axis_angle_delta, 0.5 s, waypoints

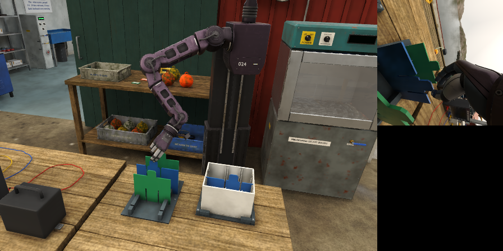R 333 -436 983, -6 -58 -81, 97 -21 8, 20, tips 13 23 104, 20 55 105, 5 56 105, -8 34 55, -18 33 49. Base. Camera 1254 -410 1570, -90 11 -43, 11 99 4

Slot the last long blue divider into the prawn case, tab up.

position: 0.1 -0.1 -3.4; gripper: 0.3; thumb: 0.0 0.8 0.0; index: 0.0 -1.0 0.0; middle: 0.0 -1.0 0.0; ring: 0.0 0.0 0.0; little: 0.0 0.0 0.0
base: 0.0 0.0 0.0
